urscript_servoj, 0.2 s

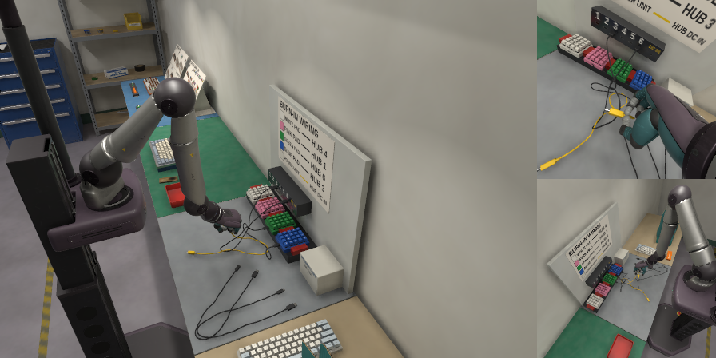R joints 34 49 8 131 -45 -34 17, 406 -46 952, -3 25 -97, 100 4 -2, 0, tips 17 38 106, 19 52 108, 6 45 62, -10 43 55, -22 42 51. Torso joints 855. Base. Camera 150 -1076 1838, 31 78 -54, 92 -38 -2
servoj([0.5973, 0.8599, 0.1389, 2.2846, -0.7834, -0.5939, 0.2977])
rq_move(255)
set_thumb([0.017, 0.038, 0.106])
set_index([0.019, 0.052, 0.108])
set_middle([0.006, 0.045, 0.062])
set_ring([-0.010, 0.043, 0.055])
set_little([-0.022, 0.042, 0.051])
set_torso([0.855])
set_base([0.000, 0.000, 0.0000])

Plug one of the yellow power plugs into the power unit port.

servoj([0.5623, 0.8553, 0.0889, 2.2550, -0.5048, -0.6065, 0.3426])
rq_move(253)
set_thumb([0.019, 0.050, 0.100])
set_index([0.021, 0.040, 0.101])
set_middle([0.006, 0.045, 0.063])
set_ring([-0.011, 0.043, 0.056])
set_little([-0.021, 0.042, 0.051])
